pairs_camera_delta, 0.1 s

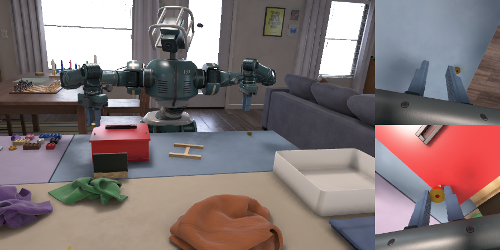R -379 -7 1156, -5 95 31, 94 15 -32, 23. L 291 -87 1416, -4 96 29, -20 -29 94, 30. Base. Camera 507, 4 -95 -30

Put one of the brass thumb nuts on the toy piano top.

R: position x=+2 y=+2 z=-6 rotation rx=-0.4 ry=-0.8 rz=-0.2 grip=-23 | L: position x=+0 y=-1 z=+0
